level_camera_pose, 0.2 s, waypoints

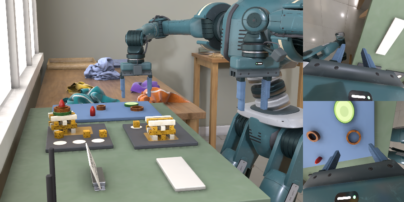R -58 301 1584, 1 100 -1, 98 0 21, 88. L 252 224 1034, 0 100 0, -98 0 -21, 50. Base. Camera 382, 0 20 98, 100 0 0
R486575646501600499598500521088 L563556508500600500402500479050 B500500500

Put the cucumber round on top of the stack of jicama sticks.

R482577658501600499598500521088
